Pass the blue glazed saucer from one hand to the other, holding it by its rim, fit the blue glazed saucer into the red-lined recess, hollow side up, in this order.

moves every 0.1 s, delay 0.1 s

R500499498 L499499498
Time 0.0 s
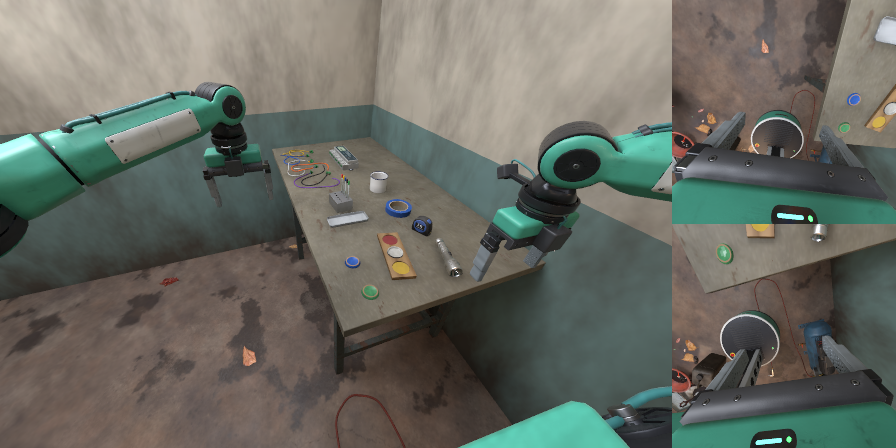C538 R575587326499600500596501527110e649526268 L443582378499600500596501527110e392540302

L506504500501500500500
L516511502502501500495
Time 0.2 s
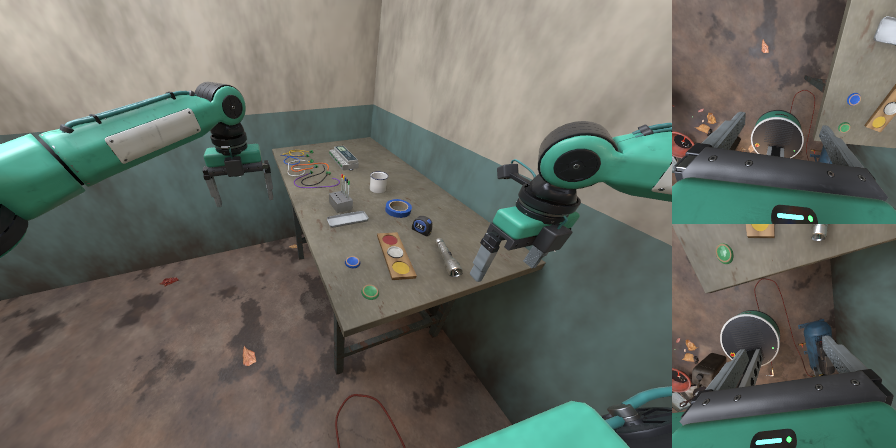C538 R575587326499600500596501527110e649526268 L443582378499600500596501527110e392540302

L528520504503502500500
L538527506503503500497
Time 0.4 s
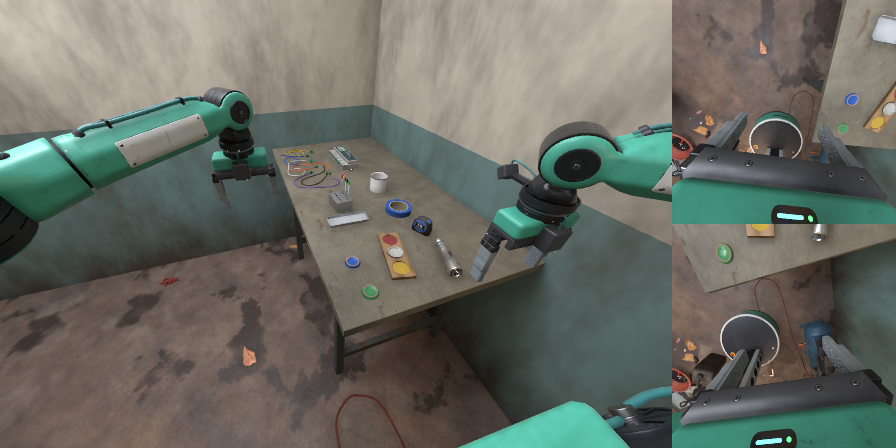C537 R575587326499600500596501527110e649526268 L448585379499600501597501526105e393541303

L543532508504503500500e528513515
L544533508505503500497
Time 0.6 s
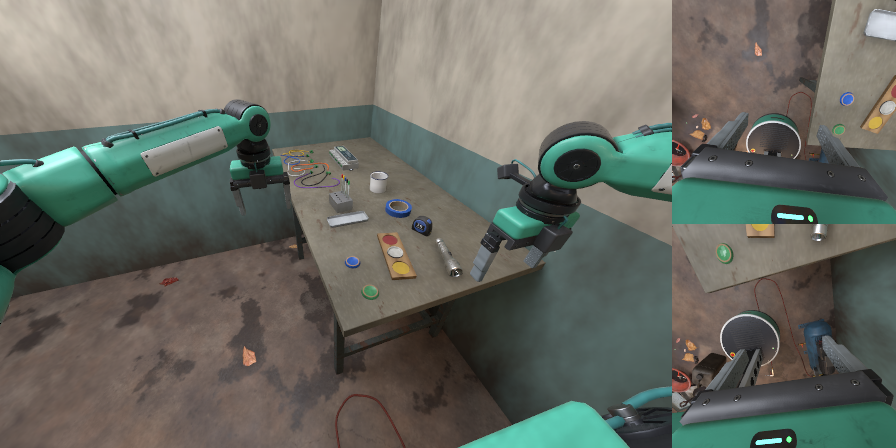C537 R575587326499600500596501527110e649526268 L456592381499600503597500524102e397544306

L544532508505504500500
L544533507505504500496
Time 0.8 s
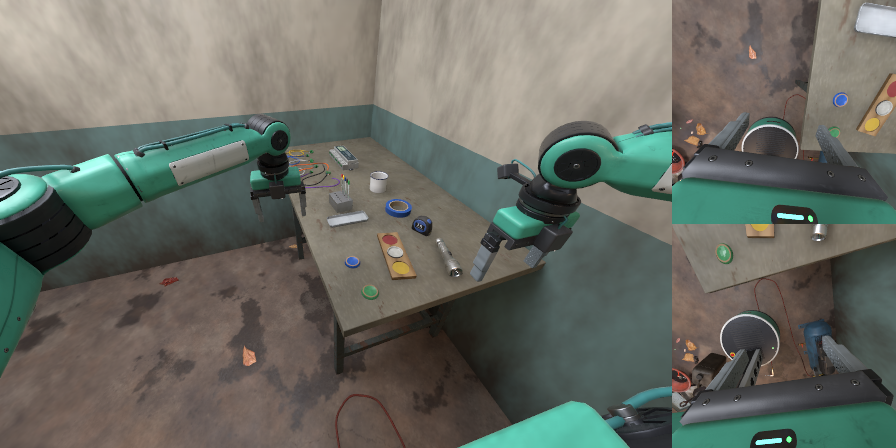C538 R575587326499600500596501527110e649526268 L465599383499600507598500521099e403546308

R499499499 L543533508506504500500
L543534508506504500495
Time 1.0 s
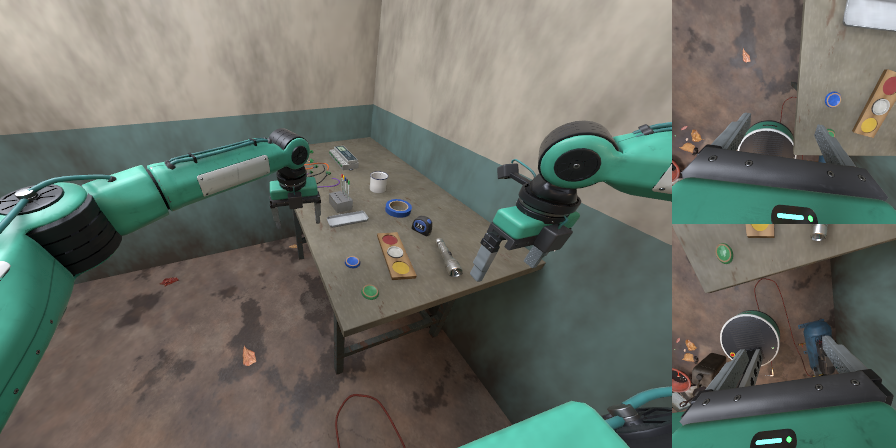C538 R575587326500600500596501527110e649526268 L475606385499599510598500518095e409550311

L543534509506504501500e537518508
L542535509507504501494e538518507
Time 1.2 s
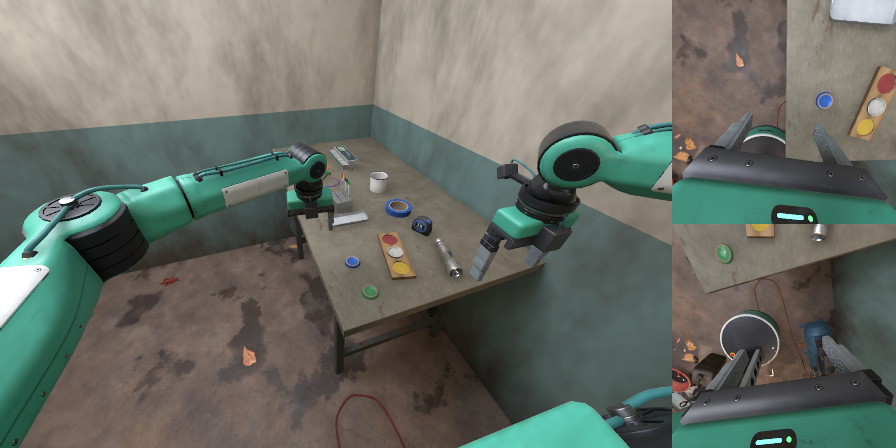C538 R575587326500600500596501527110e649526268 L484613387499599514599499515090e416555313

L541536509508505500500e536520505
Re500502501 L539538509508506500500e536522503
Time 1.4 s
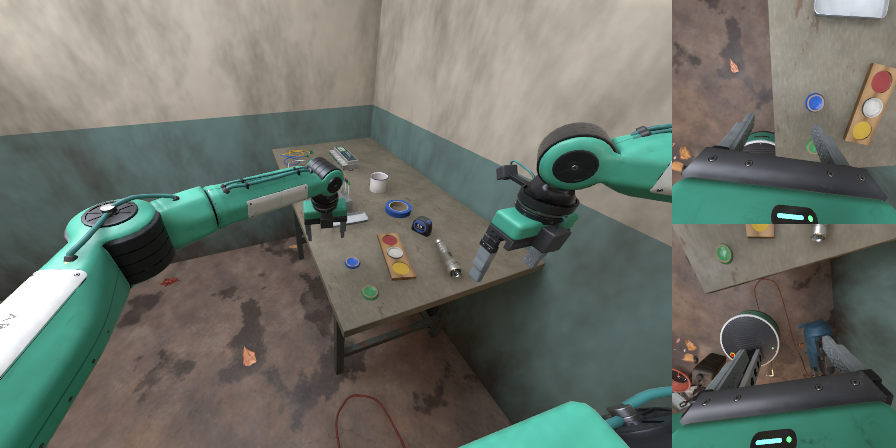C538 R575588326499600500596501527110e648526268 L493622389498598519599499512084e424559315

L537539511509507500500
L535540511511507501500
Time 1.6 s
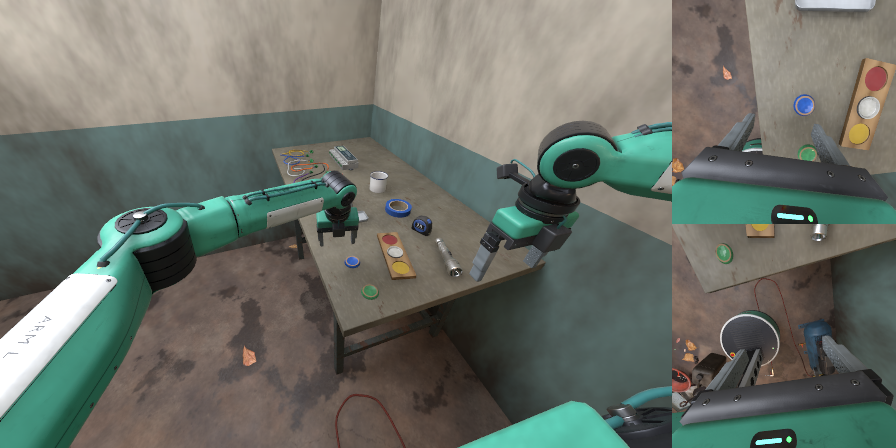C538 R575587326499600500596501527110e648526268 L501629391499597524600499507084e431562315

R499499498 L528538510512507501500
L518531509511507500497
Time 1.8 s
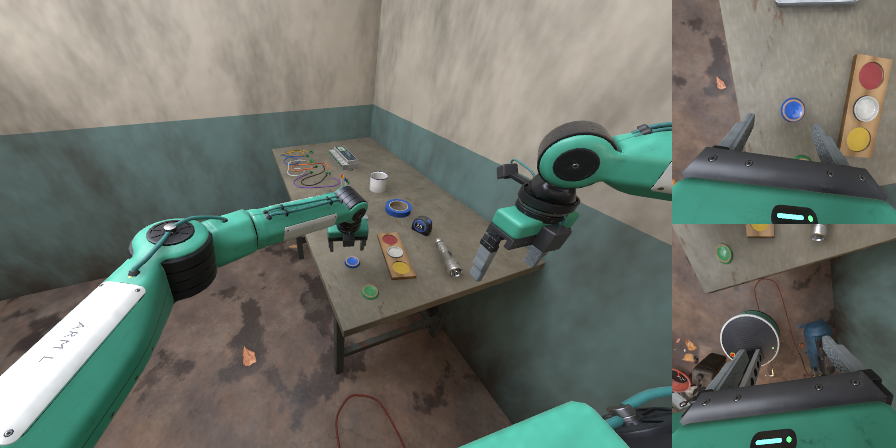C538 R575587326500600500596501527110e648526268 L508638394500595532600499502084e438568315

L507520506508506500497
hold
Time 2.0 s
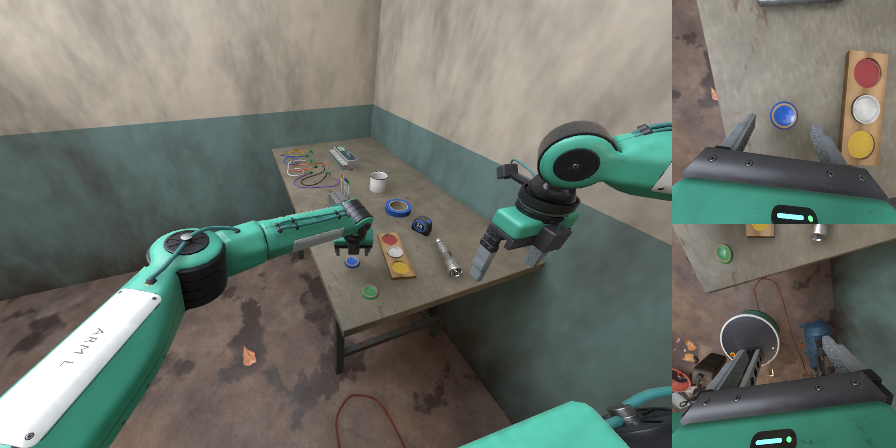C538 R575587326499600500596501527110e648526268 L511644396501592538600500497081e442572315

L499500500
hold
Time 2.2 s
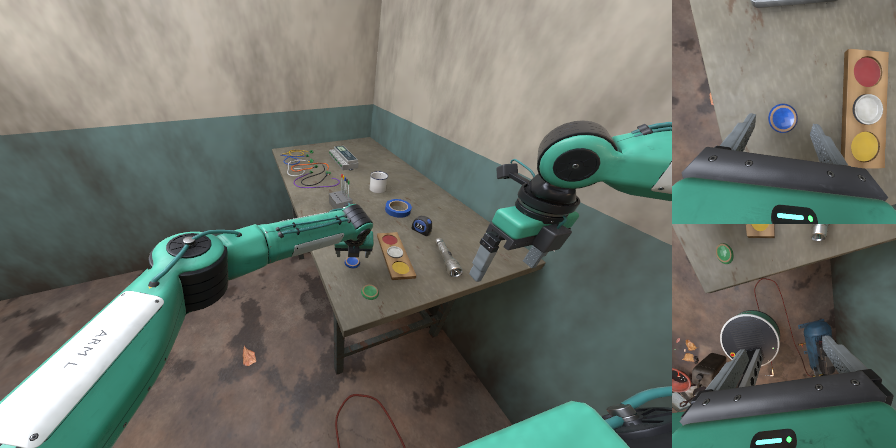C538 R575587326500600500596501527110e648526268 L512645396502592540600500495081e442574315

hold
hold
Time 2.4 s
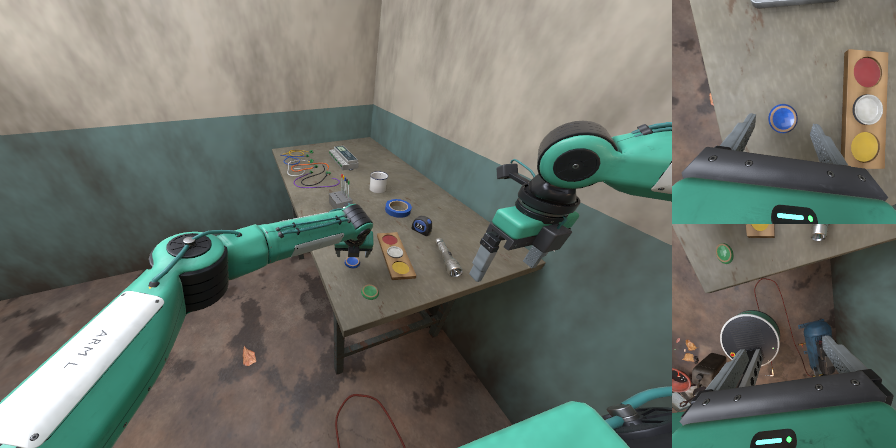C538 R575587326499600500596501527110e648526268 L512646397502592540600500495081e442574315

hold
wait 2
L498498497
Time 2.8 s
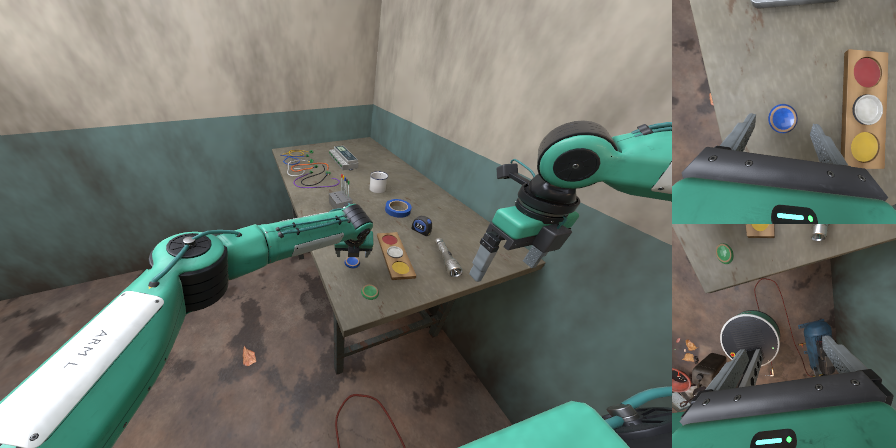C538 R575587326499600500596501527110e648526268 L512646396502592540600500495081e442574315

hold
L498498498
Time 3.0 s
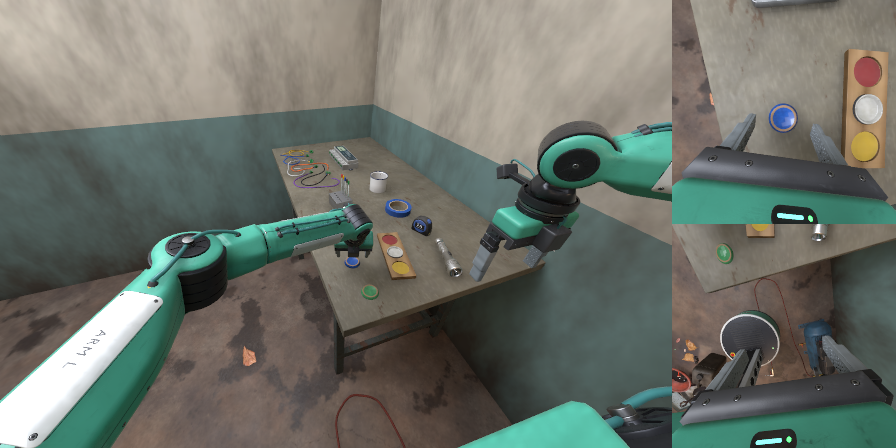C538 R575587326499600500596501527110e648526268 L511645396502592540600500496081e442574315

hold
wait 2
L500503504
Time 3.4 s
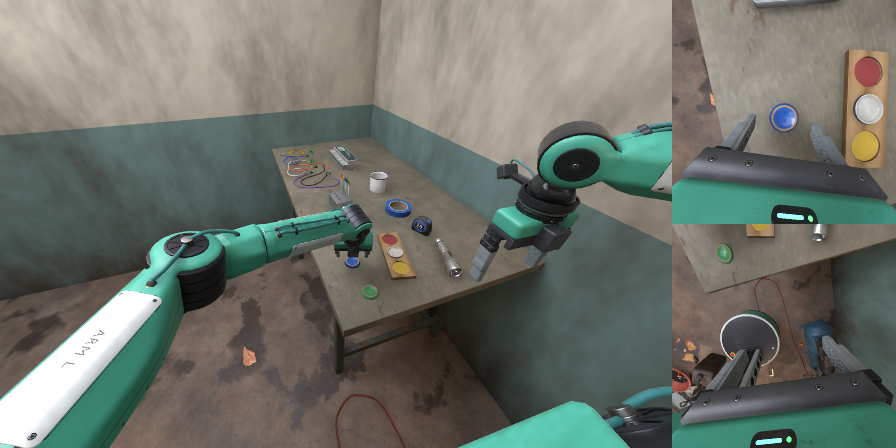C538 R575587326499600500596501527110e648526268 L511645396502592540600500496081e441573315

L501509509
L501514509
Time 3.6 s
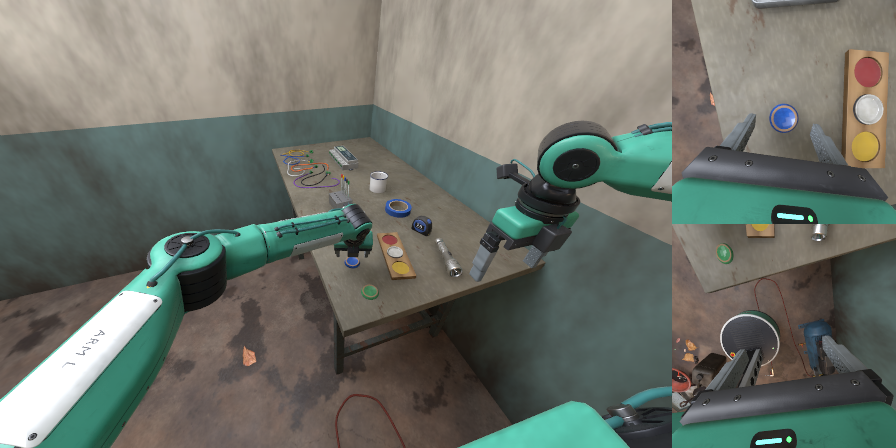C538 R575587326499600500596501527110e648526268 L511646397502592540600500495081e442574315

L501516505e516510497
L499516502501500500500
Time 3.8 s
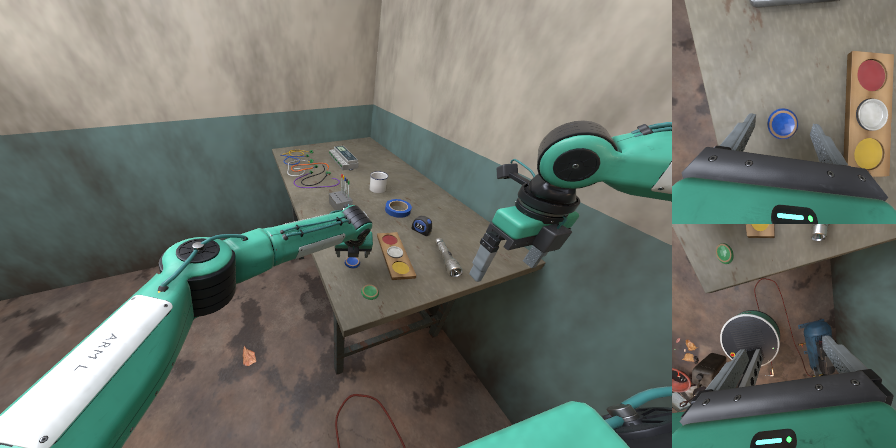C538 R575587326499600500596501527110e648526268 L512649399502592540600500496081e446577314

L500515500
L499511499
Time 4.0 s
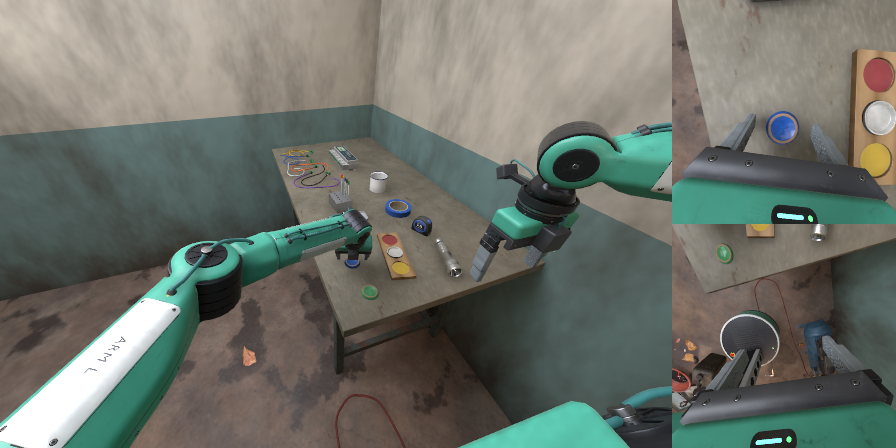C538 R575587326499600500596501527110e648526268 L512653400502592540600500495081e447578313

L499506499
hold
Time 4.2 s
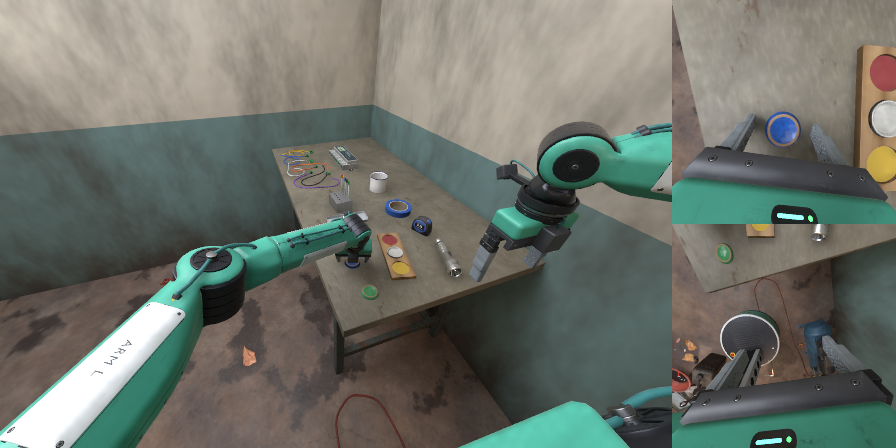C538 R575587326499600500596501527110e648526268 L512656400502592540600500495081e449580313

L499501499
hold
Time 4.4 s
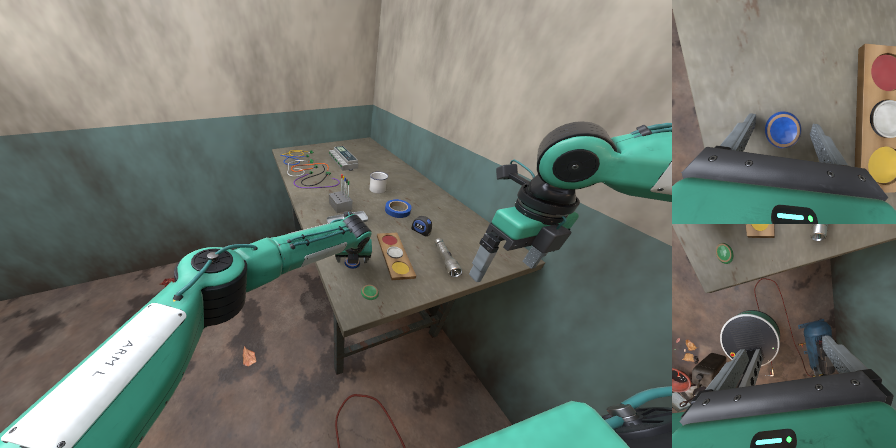C537 R575587326499600500596501527110e648526269 L512656400502591540600500496081e449580313

L499501499500500500467
hold
